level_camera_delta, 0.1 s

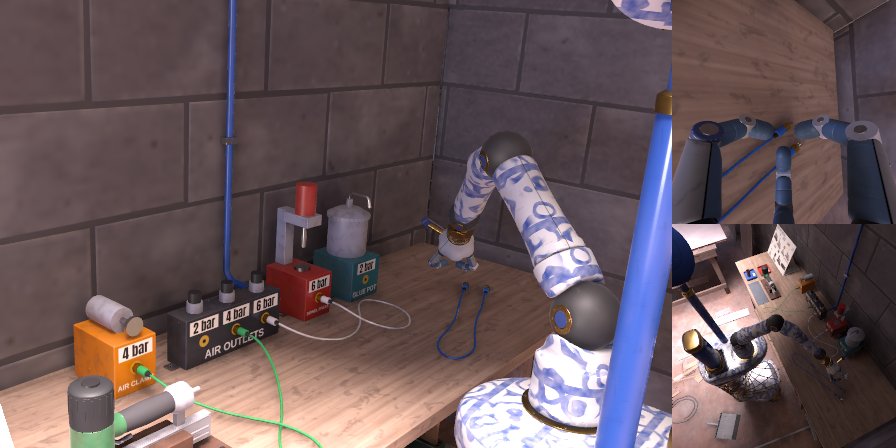R 338 601 1796, 7 68 73, 89 -37 26, 26, tips 0 -21 133, 19 11 132, -18 10 133. Base. Camera 693, 2 28 96, 100 -6 0

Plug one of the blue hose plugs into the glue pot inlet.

R533521525492514501499t500500500i500500500m500500499 B500500500
